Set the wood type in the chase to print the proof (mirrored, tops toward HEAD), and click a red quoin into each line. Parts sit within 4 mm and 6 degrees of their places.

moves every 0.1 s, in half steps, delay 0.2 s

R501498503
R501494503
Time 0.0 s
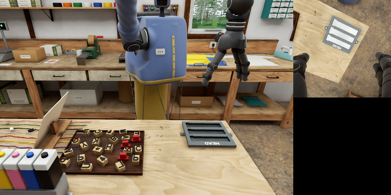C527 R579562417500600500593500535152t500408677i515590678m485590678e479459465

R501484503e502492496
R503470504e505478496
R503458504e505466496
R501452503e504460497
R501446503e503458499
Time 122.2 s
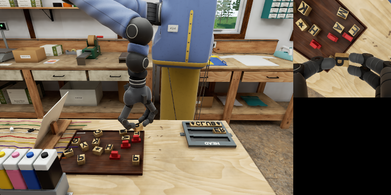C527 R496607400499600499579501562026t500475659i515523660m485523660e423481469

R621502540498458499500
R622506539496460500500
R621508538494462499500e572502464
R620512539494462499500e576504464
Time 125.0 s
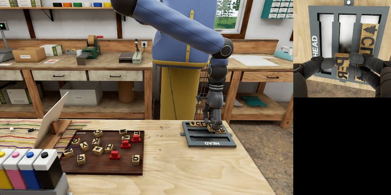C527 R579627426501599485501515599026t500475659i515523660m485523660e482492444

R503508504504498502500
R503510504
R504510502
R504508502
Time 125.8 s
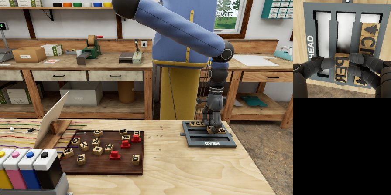C527 R579630427500599487500513599026t500475659i515523660m485523660e483495443

R504500502509500500500
R503504499513500500500
R503506499513500500500
R503506499512500499500t500508496i500496499m500495498
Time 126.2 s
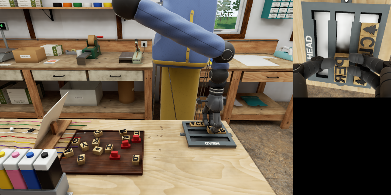C527 R579630427500599490500510599026t500474659i515523660m485523660e483496443

R505506498509500500500
R507504499
R509502500502500501500e510500499
R506500501
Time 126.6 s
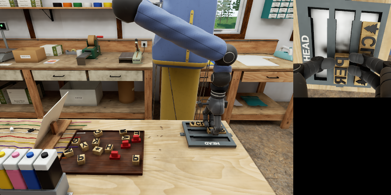C527 R580632426500600499500501600026t500475659i515523661m485523661e483498443

hold
Rt500504498i500497499m500497499
Rt500501500i500499500m500499500
Rt500499500i500501500m500501500
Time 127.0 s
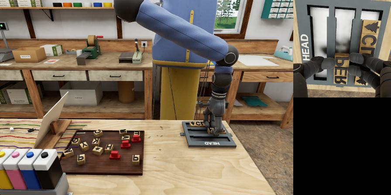C527 R580633426500600499500501600026t500475659i515523661m485523661e485498443

Rt500497500i500503500m500503500
Rt500496500i500504500m500504500
Rt500498500
Rt500499500
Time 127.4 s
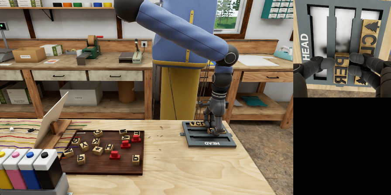C527 R581633426500600499500501600029t500473659i515525661m485525661e485498443

Rm500502500
hold
Rm500502500
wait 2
R499488502500494500500
R493474501500486500500
R475460500500476500500m500500499
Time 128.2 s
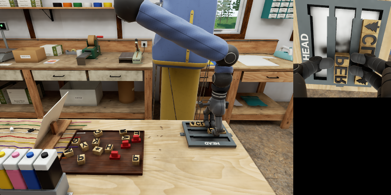C527 R581632426500600500500500600034t500471659i515527661m485527661e485498443

R454454500500466500500m500499500
R427452501500460500500t500501500
R404454501502454501500i500499499m500499500e415442527
R389460499502450501500e409442533
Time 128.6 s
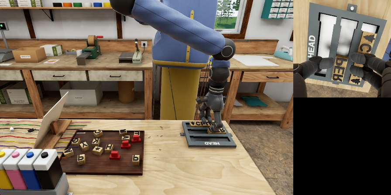C527 R575625426500600499483501599034t500471659i515527661m485528660e479491444

R386468497502446501500e409448537
R385476499502444501500e410458540
R385482499502442501500e411464543
R383486498502440501500e415468545
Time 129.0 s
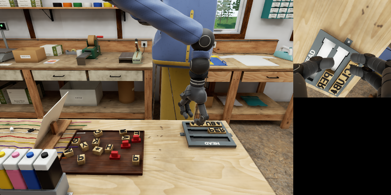C527 R552617426500600499448501586032t500472659i515526660m485527660e461478451

R383492498502440501500e421472546
R383496498500440500500e423472550
R382500500500440500500
R382502500500442500500
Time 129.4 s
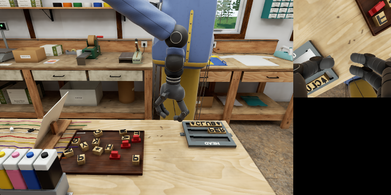C527 R529615425500600500420500560032t500472659i515526660m485527660e442470461

R385508499502446501500
R387512498499450502500e416530550
R392518498499452502500e404566553
R404524501500458500500e414570549
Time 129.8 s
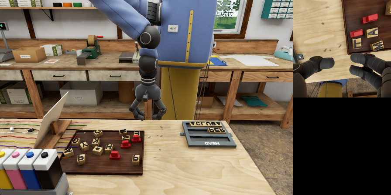C527 R500616424501600500401501515032t500472659i515526660m485527660e426466473

R422526501500464500500e434558542
R443526501499474502500e458544527
R462526500499484502500e480530512
R481520501501492503500e492518502
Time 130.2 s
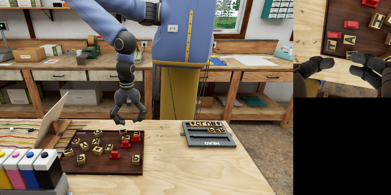C527 R481620424501600500401501487032t500472659i515526660m485527660e407478484

R495514502
R500504500
hold
R502496501
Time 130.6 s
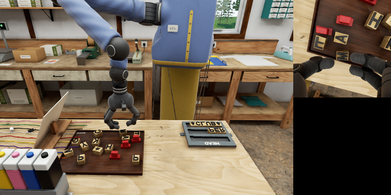C527 R473626424500600501403500476032t500472659i515526660m485527660e405482485

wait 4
R504496502
hold
hold
hold
R502508501
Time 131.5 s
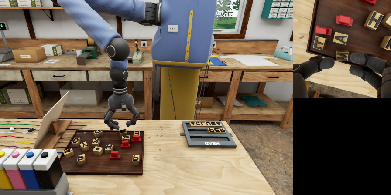C527 R473626424500600500403500476032t500472659i515526660m485527660e405482485

R502518501498500499500
R502522501
R502522501
R502520501
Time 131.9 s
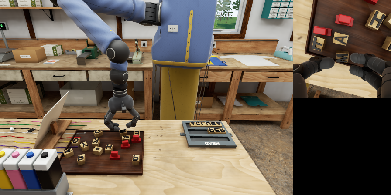C527 R473629423500600500403500476032t500472659i515526660m485527660e405484485

R502514501
R504508502
R503504504
hold
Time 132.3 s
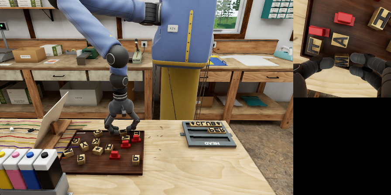C527 R473633423500600500403500476032t500472659i515526660m485527660e405487484

hold
R502498501t500504500i500496500m500495500
Ri500495500
Rt500504500i500495500m500495500
Rt500499500i500500501m500499500
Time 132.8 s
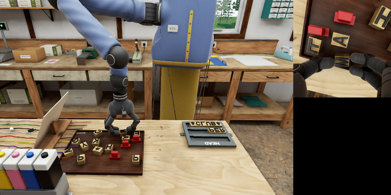C527 R473634423500600500403500476031t500473659i515526660m485526660e405488484

Rt500501498i500498499m500498499
Rt500503497m500497498
Rt500502499m500498499
R502492501t500504499i500497499m500497499
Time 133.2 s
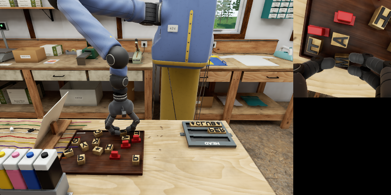C527 R473634423500600500403500476027t500474659i515523660m485523660e405488484

R502486501i500496499m500496499
R504476502t500505498
R504468502i500495498m500495498
R502462501t500506497
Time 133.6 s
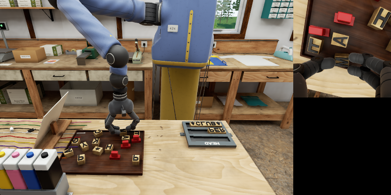C527 R473632423500600500403500476026t500474659i515523660m485523660e404487484

R502462501t500507497i500494498m500494498
R503474499
hold
hold
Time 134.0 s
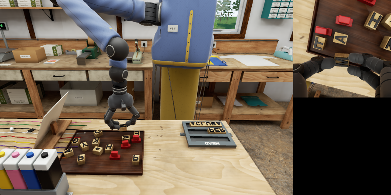C527 R473625423500600499403500476026t500474659i515523660m485523660e403483486

hold
hold
R503496504
R505490503500504500500
R512482502500510500500e506492497
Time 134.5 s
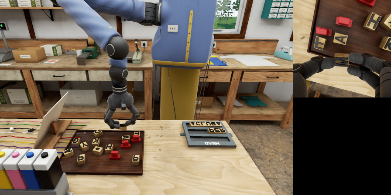C527 R473625423500600500403500476026t500474659i515523661m485523661e404483486

R529474502499520502500
R551468502499532502500
R575466504502544501500
R598468503500552500500
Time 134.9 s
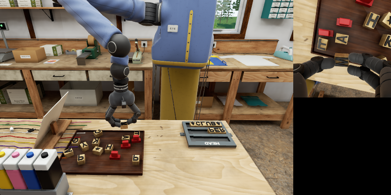C527 R474623423500600500402500481026t500474659i515523661m485523661e405480485

R616474504500556500500e555506448
R623480503500560500500e565508442
R625486504497564501500e571516440
R624492506496566500500e572522443
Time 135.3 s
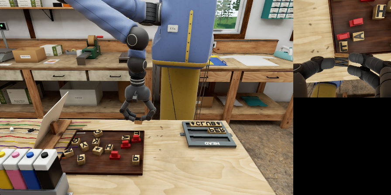C527 R495616424500600500402500520026t500474659i515523661m485523661e414480477

R624496506494566499500e572524446
R625498504493568496500e576530448
R624504506493566496500e580536448
R622506505493564496500e586532451
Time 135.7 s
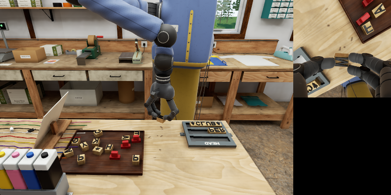C527 R522614425500600497423502564026t500474659i515523661m485522661e431483464

R622512505493562496500
R618518505491558495500
R608522506492552493500
R592526506494544494500
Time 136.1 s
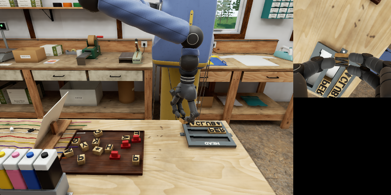C527 R548616426500600492461507592026t500474659i515523661m485522661e451490453

R572528505496536495500
R553528503495524497500
R533524502496512498500
R517518502498504499500
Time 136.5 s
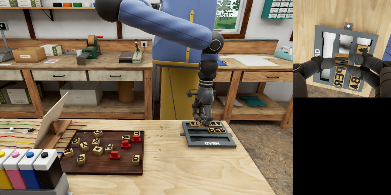C527 R568622426500599489495511599026t500474659i515523661m485522661e468499446

R506510501
R504504502e500504500
Re500498500
hold
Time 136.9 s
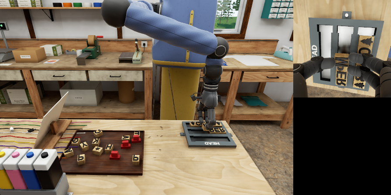C527 R573626426500599487501513599026t500474659i515523661m485522661e472503445

hold
R501502503
R501504503
R501508503501500498500
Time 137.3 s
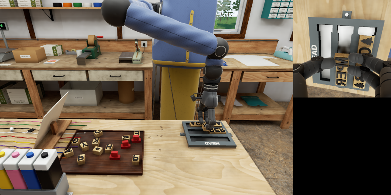C527 R573626426500599487500513599026t500474659i515523661m485522661e472502445

R502510501
R502510501
R504506502
R504504502
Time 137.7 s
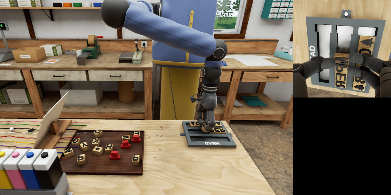C527 R572628427501599488500512599026t500474659i515523661m485522661e472504445

R503502504
R502500505
R503500504504500502500
R502502501511500501500
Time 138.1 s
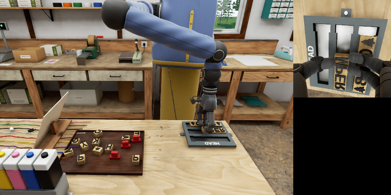C527 R573630427501599488501512599026t500474659i515523661m485522661e472505445

R503504499513500500500
R503506499514500499500
R505506498512500499500
R505506498507500499500
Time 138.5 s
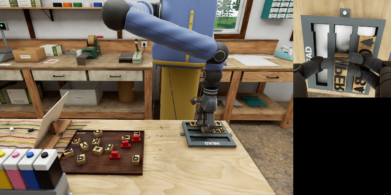C527 R572631427501600494501506600026t500474659i515522661m485522660e472506445

R507504499504500502500
R509500500
hold
Rm500495498
